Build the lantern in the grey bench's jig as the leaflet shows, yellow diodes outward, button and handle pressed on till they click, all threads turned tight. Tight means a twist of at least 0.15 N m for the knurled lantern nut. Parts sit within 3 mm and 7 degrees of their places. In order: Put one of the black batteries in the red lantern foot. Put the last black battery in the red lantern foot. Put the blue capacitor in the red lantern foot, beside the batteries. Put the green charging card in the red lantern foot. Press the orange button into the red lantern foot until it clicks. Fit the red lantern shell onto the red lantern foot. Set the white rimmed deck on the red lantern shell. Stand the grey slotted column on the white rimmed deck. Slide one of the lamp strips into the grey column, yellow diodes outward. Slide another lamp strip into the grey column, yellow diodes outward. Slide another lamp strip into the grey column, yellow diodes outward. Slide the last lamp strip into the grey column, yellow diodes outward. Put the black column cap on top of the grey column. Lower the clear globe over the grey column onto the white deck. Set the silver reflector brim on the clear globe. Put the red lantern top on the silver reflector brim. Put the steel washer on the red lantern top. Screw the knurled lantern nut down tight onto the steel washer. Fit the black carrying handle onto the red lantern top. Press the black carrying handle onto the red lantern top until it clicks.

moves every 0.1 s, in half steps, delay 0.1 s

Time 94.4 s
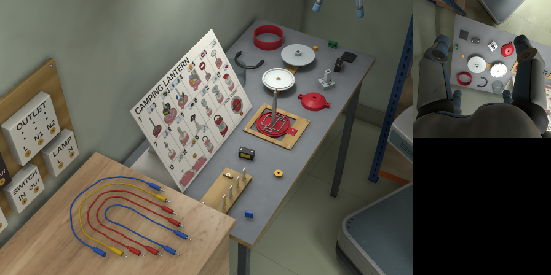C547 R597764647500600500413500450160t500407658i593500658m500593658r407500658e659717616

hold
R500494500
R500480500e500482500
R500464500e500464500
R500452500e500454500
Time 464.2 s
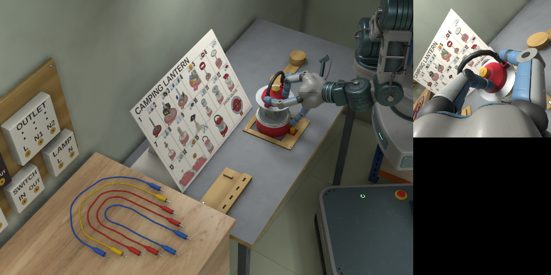C547 R546800584422536552529593479083t500523631i560500658m500625637r440500658e616719564

Ri485500499r515500499
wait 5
Rt500503496i493500500r507500500
Ri490500499r510500499
Rt500502496i487500499r513500499
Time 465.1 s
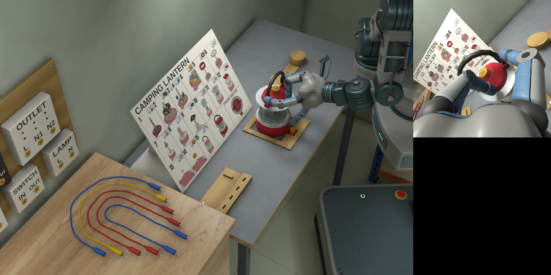C547 R546800584422536552529593479078t500527623i560500658m500625637r440500658e616719564

Ri485500499r515500499
hold
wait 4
R500500500497500496500
R500498500495500493500
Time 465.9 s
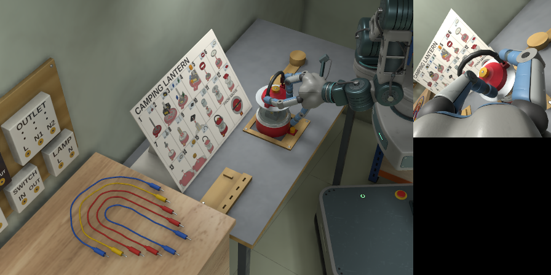C547 R546800584422536552529593479077t500529620i560500658m500625637r441500658e616719564

R500500502495500493500
hold
R500504500
R500506500
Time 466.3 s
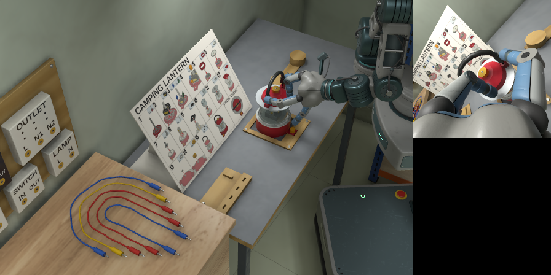C547 R547801585424540551533592477077t500529620i560500658m500625637r441500658e615716568

R500506500
R500506500
hold
hold
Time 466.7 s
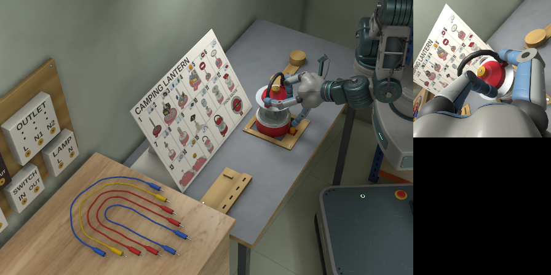C547 R547802585424540551533592477077t500529620i560500658m500625637r441500658e615717567

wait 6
R500502500
R498504500
R498506500
R500506500500502502500
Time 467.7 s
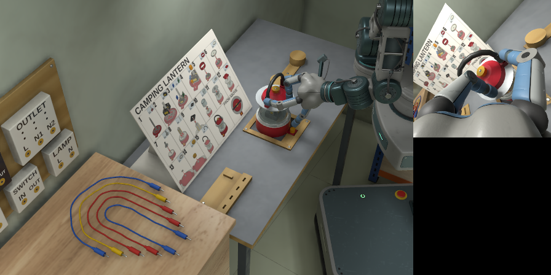C547 R546802585424540551533592477077t500528620i560500658m500625637r441500658e615717566

hold
hold
hold
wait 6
Ri513500499r487500499
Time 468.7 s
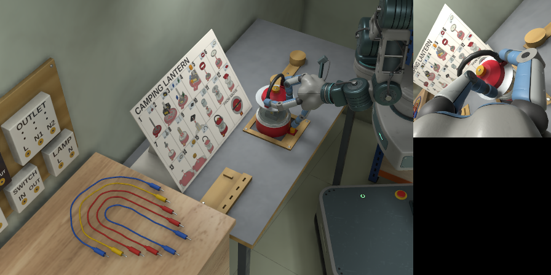C547 R547803584424539551532592477077t500528620i560500658m500625637r441500658e615718565

Ri515500499r485500499
Ri515500499r485500499
Ri508500499r492500499
Ri499500500r501500500
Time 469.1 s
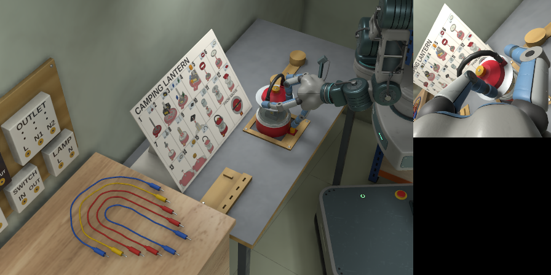C547 R546803585424539551532592477077t500529620i573500657m500625637r427500657e615718565

Ri495500500r504500500
Ri495500501r505500501
hold
hold
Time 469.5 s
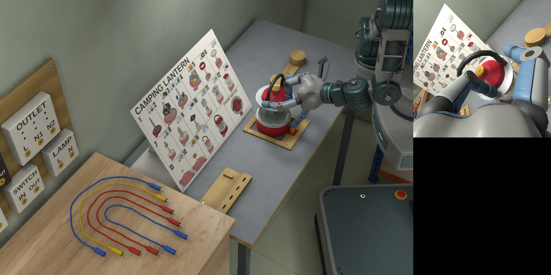C547 R546803585424539551532592477077t500528620i570500657m500625637r430500657e615718565

R500484500497500496500i499500500
R500468500494500489500e506466564
R498460502482500471500e509444622
R497458505469500453500e512436659
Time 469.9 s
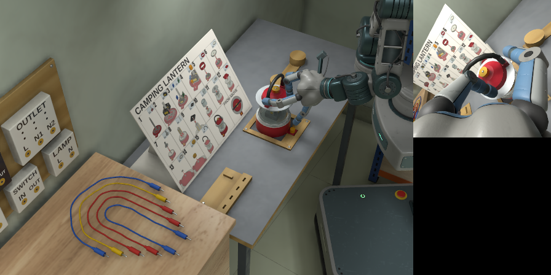C547 R547799584427546550537589474077t500528620i568500658m500625637r432500658e615715571

R493456505461500442500e519446665
R493456503458500437500
R493456503455500435500
R489458504455500435500
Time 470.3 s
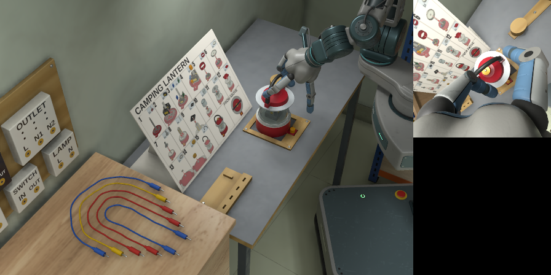C547 R546792585455584532569555452077t500528621i568500658m500625637r432500658e619705602

R487462507459498443500
R485468509464498452500
R488476510475500464500
R490484510483500475500
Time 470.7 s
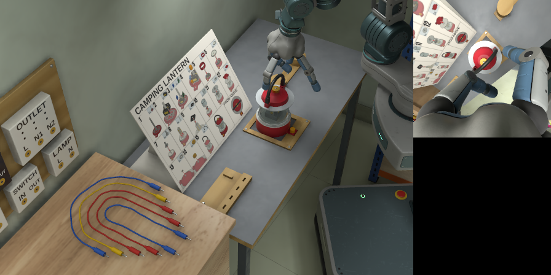C547 R545784585491599506582511444077t500528621i568500658m500625637r432500658e618705607

R495494505491500485500
hold
hold
hold
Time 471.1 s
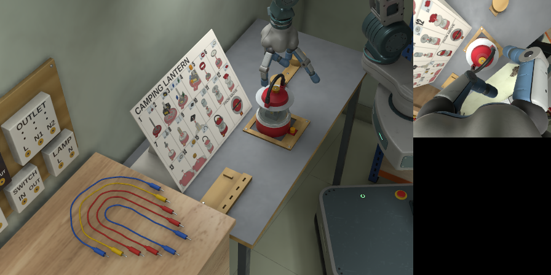C547 R544782586499600500583501443077t500528621i568500658m500625637r432500658e613706607

hold
hold
Rt500487514i482500500m500471518r518500500
Rt500454532i494500500m500445521r506500500
Rt500413536i508500500m500456518r492500500
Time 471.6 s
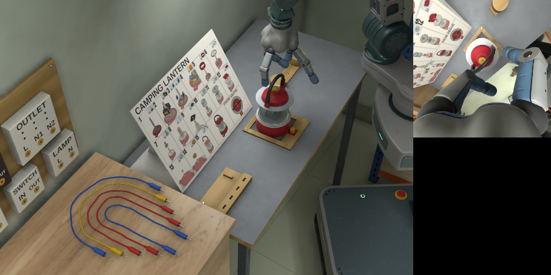C547 R544783586500600500582501443072t500522628i561500658m500614645r438500658e613706607

Rt500407524i525500499m500483506r475500499
Rt500428510i531500500m500510501r469500500
Rt500456498
hold
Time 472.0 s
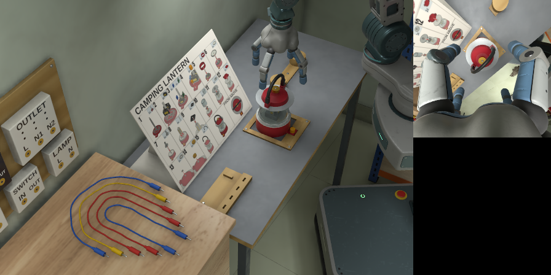C547 R544783586500600500582501443148t500421661i585500658m500589658r415500658e613706607

Rt500490496i505500499r495500499
Rt500496498
hold
R500510498
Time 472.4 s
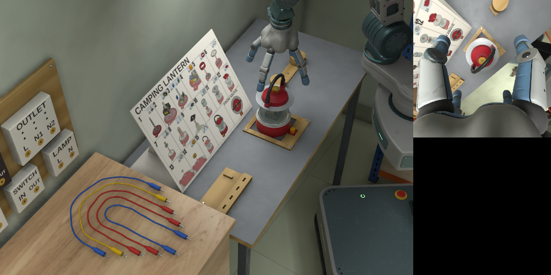C547 R544783586500600500582501443160t500407657i593500657m500594658r407500658e613706607

R500520498500500498500
R500532500
R500542500
R502560500
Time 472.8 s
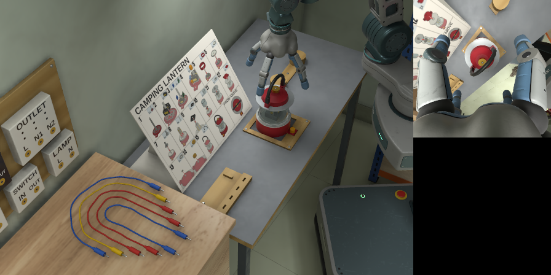C547 R544788586501600500582500443160t500407657i594500657m500594658r406500657e611706607

R500574500
R500578500
R500570500
R500558500
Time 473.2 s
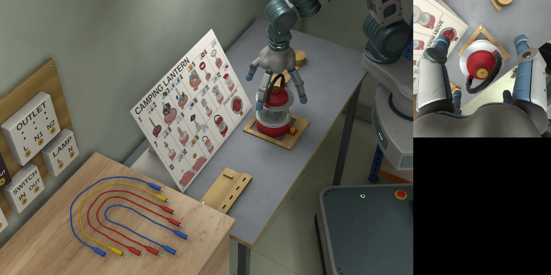C547 R544803586501600500582499443160t500407657i594500657m500594658r406500657e607708606

R500546502
R500534502
R500526500
R500520500
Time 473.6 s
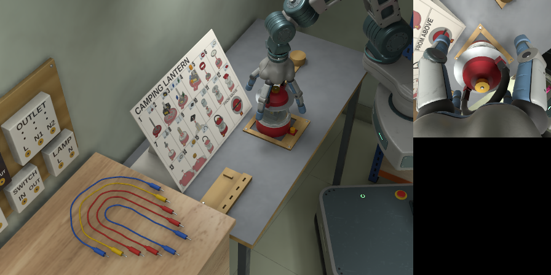C547 R544812586501600500582500443160t500407657i594500657m500594658r406500657e603709605

R500518500
R500516500
R500514500
R500516500
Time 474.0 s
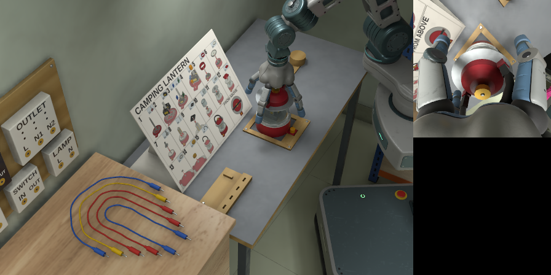C547 R544815586500600500582500443160t500407657i594500657m500594658r406500657e601710604

R500520500
R502522502
R502524502
R502524502
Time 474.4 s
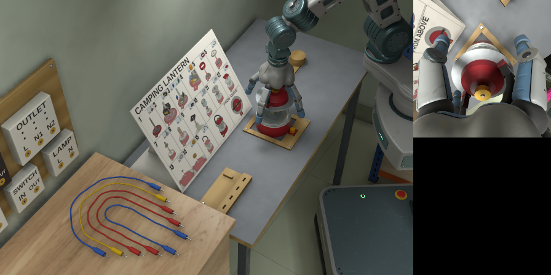C547 R544815586499600500582500443160t500407657i594500657m500594658r406500657e601710604

R502526502
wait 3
R502510502
R502488502
R500454500
R500416500
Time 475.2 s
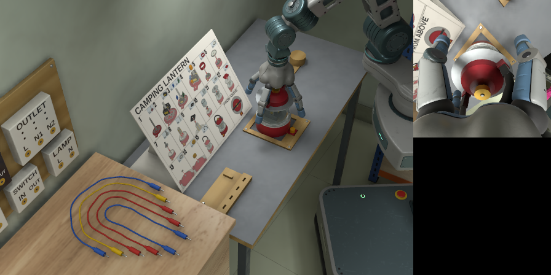C547 R544815586500600500582500443160t500407657i594500657m500594658r406500657e602710604

R502396500
R500392500500500500500
R500398500
R500410500
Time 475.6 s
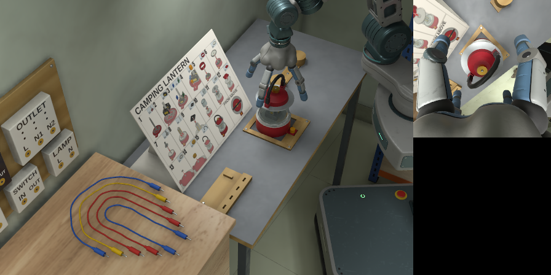C547 R544795586500600500582500443160t500407657i594500657m500594658r406500657e610706606

R500434500
R500458500
R500480500
hold
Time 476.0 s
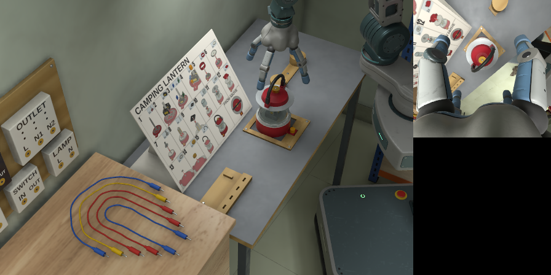C547 R544780586500600500582500443160t500407657i594500657m500594658r406500657e613705607

hold
hold
hold
hold
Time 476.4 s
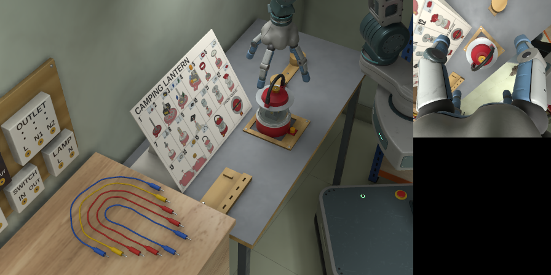C547 R544780586500600500582500443160t500407657i594500657m500594658r406500657e613705607

hold
hold
hold
hold
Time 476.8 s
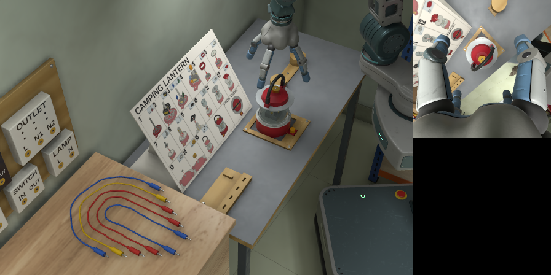C547 R544780586500600500582500443160t500407657i594500657m500594658r406500657e613705607

done
